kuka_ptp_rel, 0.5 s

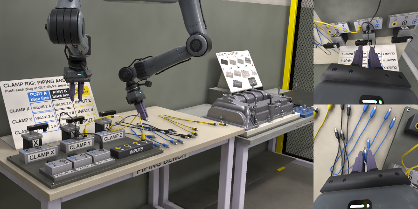R joints -24 8 -22 96 -10 -96 7, 144 -164 97, -39 -15 -91, -45 89 4, 12. L joints -41 30 -30 131 14 -69 9, 183 173 226, 21 -7 -97, 31 95 0, 20. Torso joints 772. Base. Camera -1073 972 537, 69 -69 -22, -70 -71 2

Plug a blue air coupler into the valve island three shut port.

R: PTP_REL {A1 -1.57, A2 3.61, A3 -4.20, A4 11.49, A5 -3.36, A6 7.96, A7 -2.28}
R: GRIP(0.0)
